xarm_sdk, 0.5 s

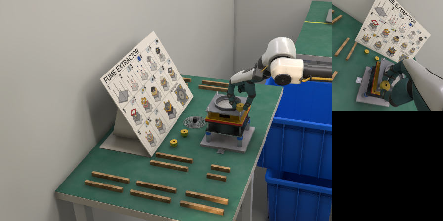R 441 -464 166, 5 -3 -100, 96 -27 5, 16, tips 15 32 124, 24 63 125, 6 62 125, -10 43 56, -22 41 51. Base. Camera 164 781 893, 34 -80 -50, -93 -36 -6
arm.set_servo_cartesian([440.9, -464.0, 166.5, 177.0, 0.8, 74.4])
arm.set_gripper_position(141)
arm.move_thumb(14.9, 31.7, 124.0)
arm.move_index(24.1, 62.9, 125.4)
arm.move_middle(6.3, 62.3, 125.0)
arm.move_ring(-10.0, 43.0, 55.8)
arm.move_little(-21.8, 41.5, 51.0)
base.move(0.0, 0.0, 0.0)

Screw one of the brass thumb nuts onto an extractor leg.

arm.set_servo_cartesian([440.0, -464.0, 161.9, 177.1, 0.7, 74.3])
arm.set_gripper_position(10)
arm.move_thumb(16.1, 47.0, 119.0)
arm.move_index(22.8, 54.3, 122.8)
arm.move_middle(6.0, 55.1, 121.6)
arm.move_ring(-10.1, 43.3, 55.7)
arm.move_little(-21.1, 40.6, 51.8)
